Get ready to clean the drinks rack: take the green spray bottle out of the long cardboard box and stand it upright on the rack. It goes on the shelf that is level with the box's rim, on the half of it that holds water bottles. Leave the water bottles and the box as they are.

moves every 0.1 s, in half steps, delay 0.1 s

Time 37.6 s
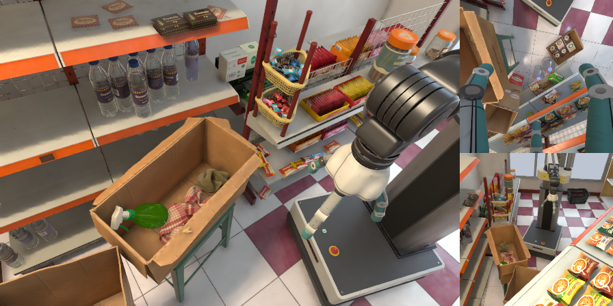C552 R554615311500600500527500404142t500418647i571541647m429541647e576553324

hold
R487500506500500504500t500504500i497498500m503498500
R467500514497500512500t500507500i494497500m506497500
R442498523497502521500t500510500i492495500m508495500
R423494530496502529500t500510500i491495500m509495500
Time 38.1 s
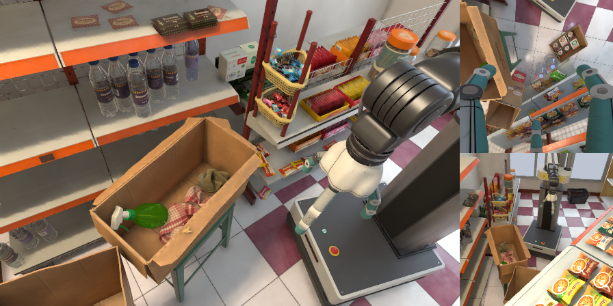C552 R547615313491600498526501403133t500425647i565537647m435537647e574553327

R412490533495502531500t500509500i491495500m509495500
R406486536493502532500t500507500i491495500m509495500
R404482535493502532500t500505500i491495500m509495500
R405478534495502531500t500505500i491495500m509495500
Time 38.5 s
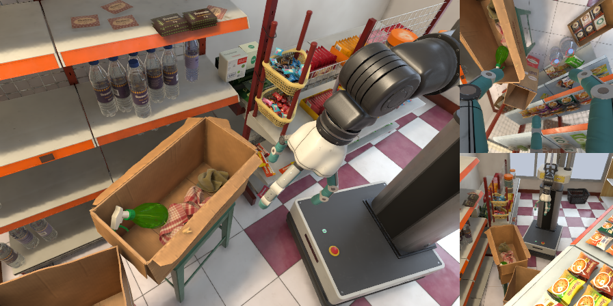C552 R530612319472596495525502403112t500435647i555532647m445532647e571553333

R405476534495502531500t500506500i491495500m509495500
R405474532494502529500t500507500i491495500m509495500
R405474532495502527500t500508500i490494500m510494500
R405472534497502526500t500508500i491495500m509495500
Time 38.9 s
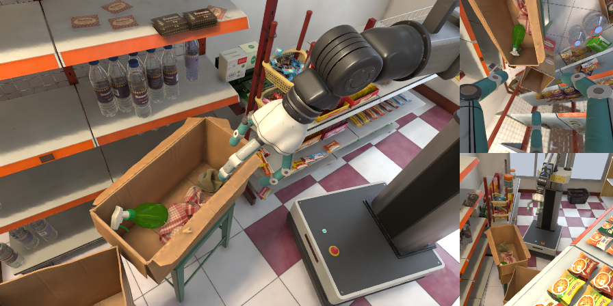C552 R509607326452588491523503403091t500442647i544526647m456526647e563553340

R405472534496502524500t500508500i496498500m504498500
R405472534496502524500t500508500i497498500m503498500
R405472532495502522500t500504500
R405472532495502522500t500505500
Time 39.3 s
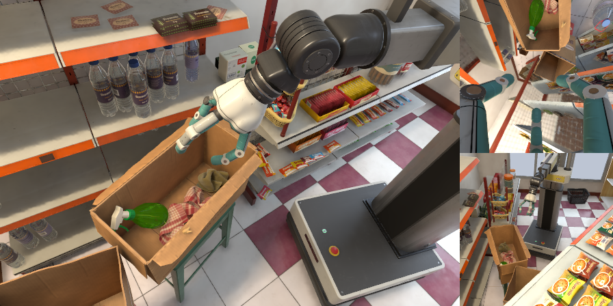C552 R486600334437577489521504402074t500453647i538522647m462522647e549553348

R405472534496502520500t500502499i497498499m503498499
R405472534495502518500t500508499i490494498m510494498
R404472535495502518500t500502500i500500499m500500499
R404474535497502517500i503502500m497502500
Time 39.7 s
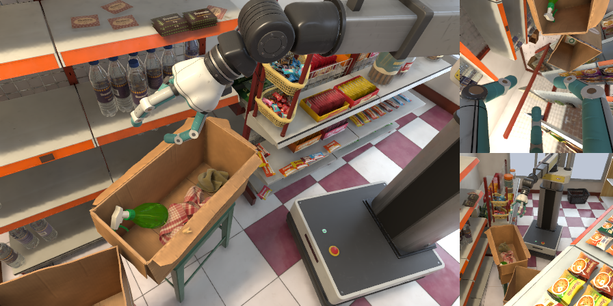C552 R465594341427567488519503402061t500459646i532518646m468518646e535553354

R408476535498502514500i505503501m495503501
R415480531497502512500
R429482527496502511500
R443486520498500510500
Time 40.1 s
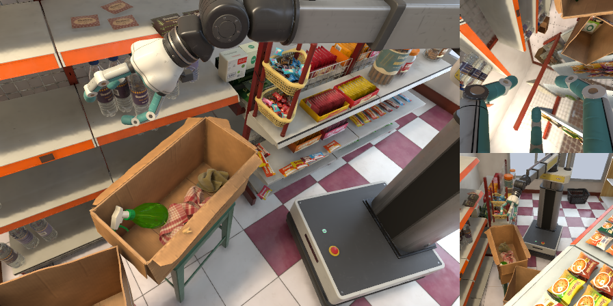C552 R447590348421560487518502402070t500457647i537521647m463521647e520553360

R465490514
hold
R498498501
hold
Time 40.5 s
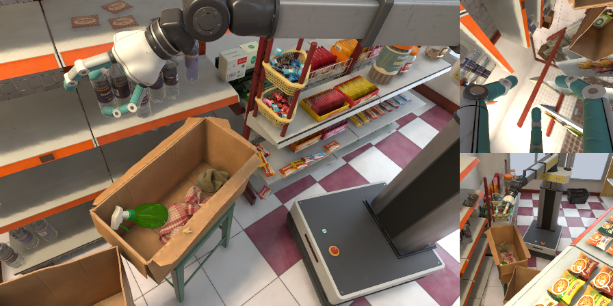C552 R442589350419558487518503402070t500457647i537521647m463521647e517553362

hold
R500502500
R500506500e500506500
R500514500e502514499
R500522500e502522499
R500528500e502528499
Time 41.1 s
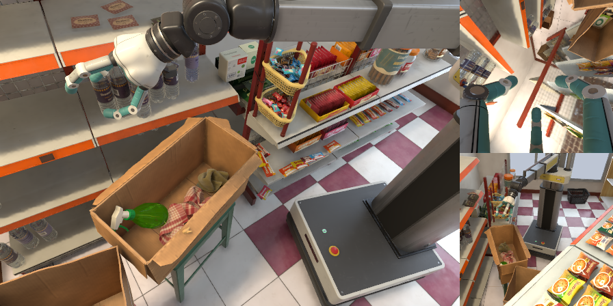C552 R442591350419558487518503402070t500457647i537521647m463521647e517556362

R500534500e502534499
R500540500e502540499
R500546500e499542498
R500552500e497546499
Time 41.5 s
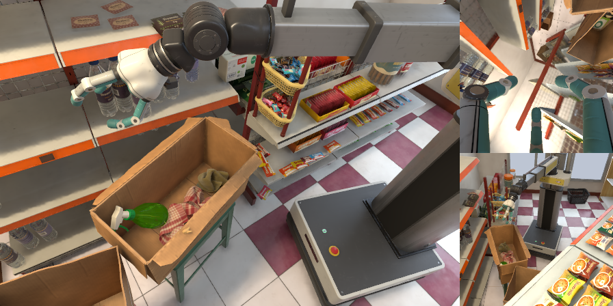C552 R442598350419558487518503402070t500457647i537521647m463521647e517561362

R500556500e495546498
R500556500e496546497
R500554500e497546499
R500554500e499546498
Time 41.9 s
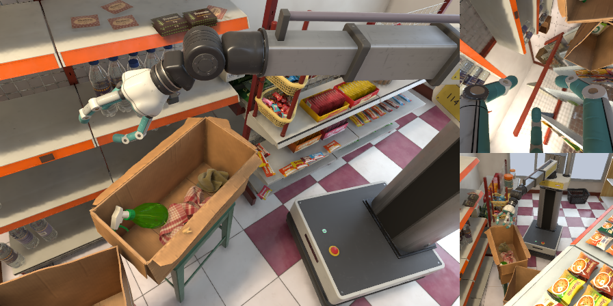C552 R442609350420559487518502402070t500457647i537521647m463521647e516571362

R500552500e500546500
R500550500e502546499
R500552500e500546500
R500552500e500546500
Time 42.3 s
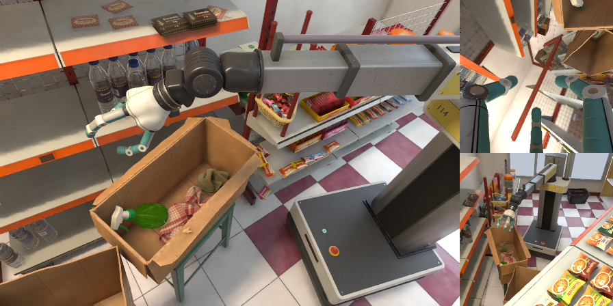C552 R442619350420559487518502402070t500457647i537521647m463521647e516581362

R500552500e500546500
R500552500e500546500
R500550500e502546499
R500550500e500546500
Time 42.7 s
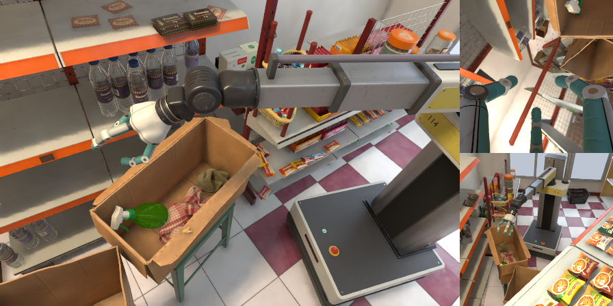C552 R442629350421559487518502402070t500457647i537521647m463521647e516591362

R500550500e500546500
R500552500e500546500
R500554500e499546498
R500550500e500546500
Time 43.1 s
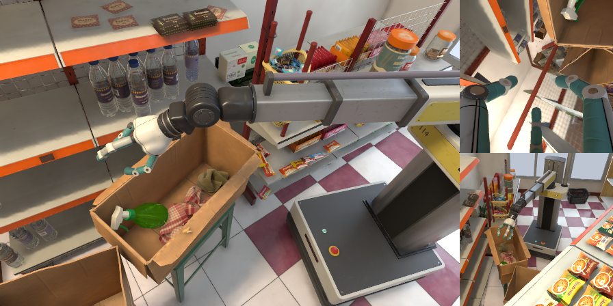C552 R442639350421559487518502402070t500457647i537521647m463521647e516601362

R500550500e500546500
R500550500e500546500
R500552500e500546500
R500552500e500546500
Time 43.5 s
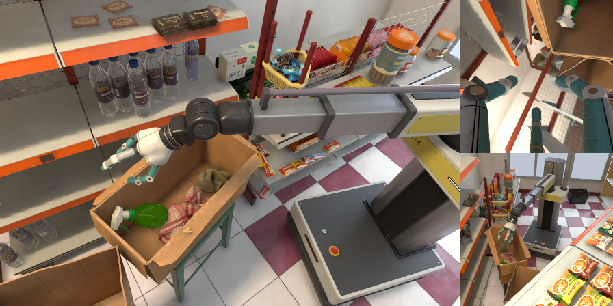C552 R442650350420559487518502402070t500457647i537521647m463521647e516614362

R500552500e500546500
R500554500e500546500
R500552500e500546500
R500552500e500546500
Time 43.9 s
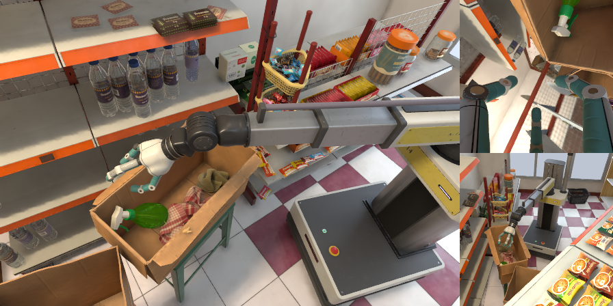C552 R442659350421560487518502402070t500457647i537521647m463521647e516621362

R501550502e502546499
R500550500e502546499
R500552500e500546500
R500552500e499546498
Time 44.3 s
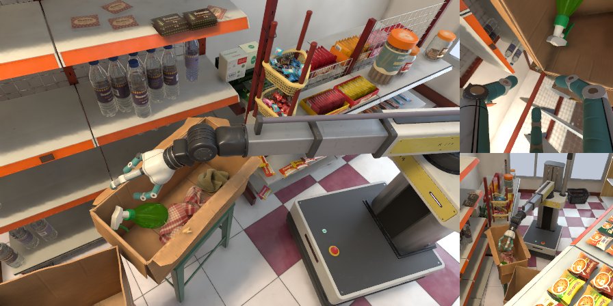C552 R442669350420559487518502402070t500457647i537521647m463521647e516631362

R500550500e500546500
R500552500e500546500
R500550500e500546500
R500548500e502546499
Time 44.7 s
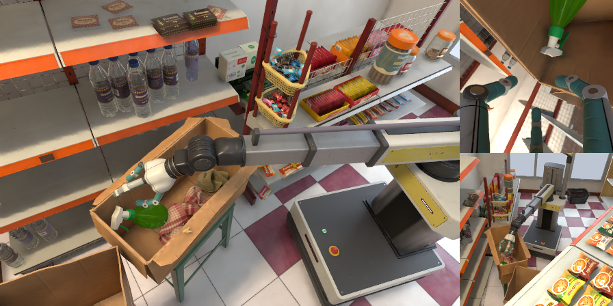C552 R442680350420559487518502402070t500457647i537521647m463521647e516644362

R500540500e504546500
R500534500e504538500
R502524499e502528499
R500516500e502516499
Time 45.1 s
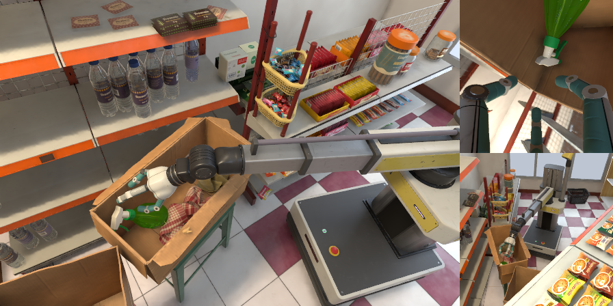C552 R442687350419558487518503402070t500457647i537521647m463521647e517651362

R500508500e500510500
hold
hold
hold
R500508500e500508500
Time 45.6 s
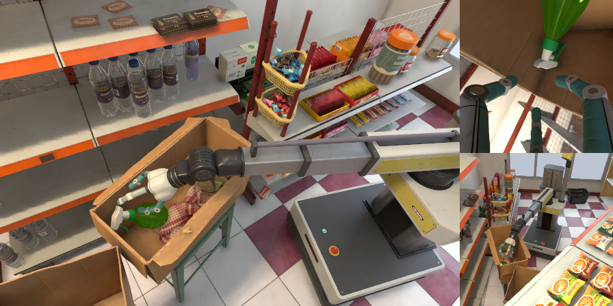C552 R442689350419558487518503402070t500457647i537521647m463521647e517653362

R500522500e500522500
R500538500e500536500
R500550500e497544499
R500558500e495546498
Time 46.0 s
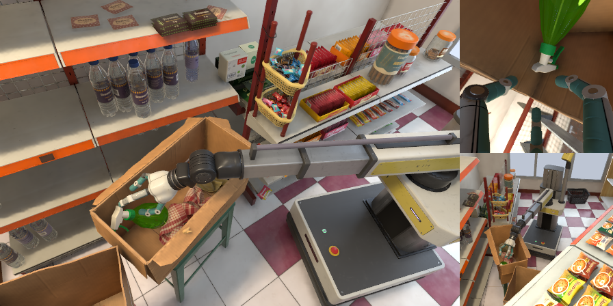C552 R442694350420558487518503402070t500457647i537521647m463521647e517660362

R500558500e496546500
R500552500e497546499
R500550500e500546500
R500544500e502546499
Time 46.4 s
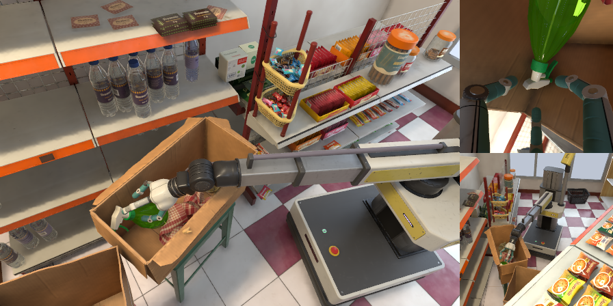C552 R442704350421559487518502402070t500457647i537521647m463521647e516667362

R500532500e504538500
hold
hold
hold
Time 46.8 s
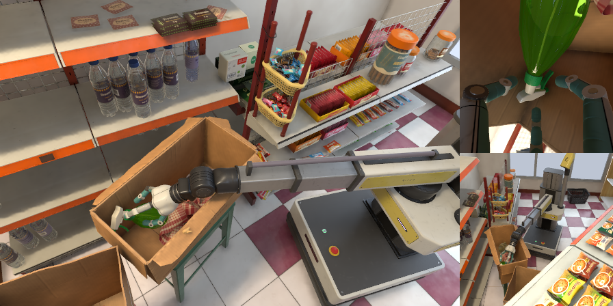C552 R442710350419558487518503402070t500457647i537521647m463521647e517675362

hold
hold
R492514497501500493500
R482526495504500485500
R477532493505500482500
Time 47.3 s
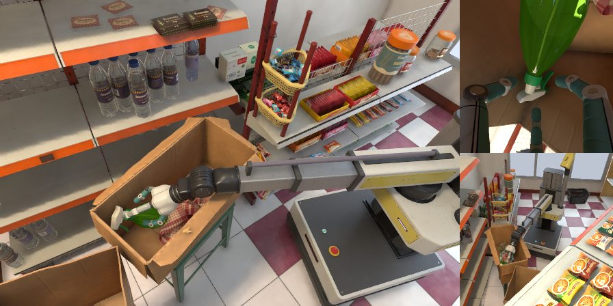C552 R441712349422561487518502402070t500457647i537521647m463521647e513675361

R479528492505500482500
R481524493504500485500
R487518495503500488500
R493512499
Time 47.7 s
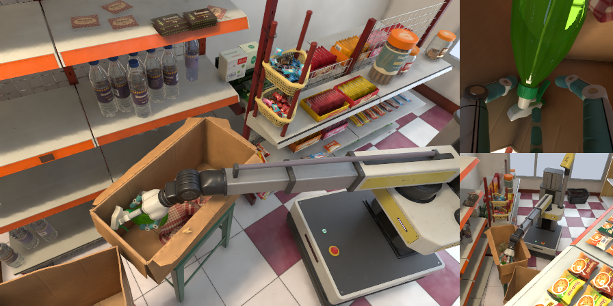C552 R437718348429570489518504402070t500457647i537521647m463522647e505675358

R496506500501500497500
hold
R498502501t500501500m500498500
hold
